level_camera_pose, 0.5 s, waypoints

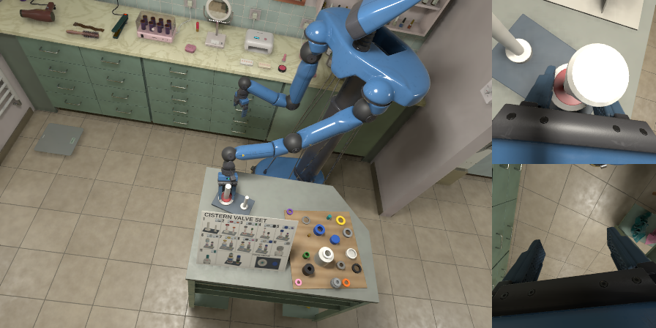R 172 1451 1373, 0 100 0, 50 0 -87, 94. L 104 1386 712, 3 79 -61, -100 0 -5, 55. Base. Camera 2287, 12 83 55, 99 -15 0
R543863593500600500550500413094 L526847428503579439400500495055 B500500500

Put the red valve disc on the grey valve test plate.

L526849428503579438400500495066
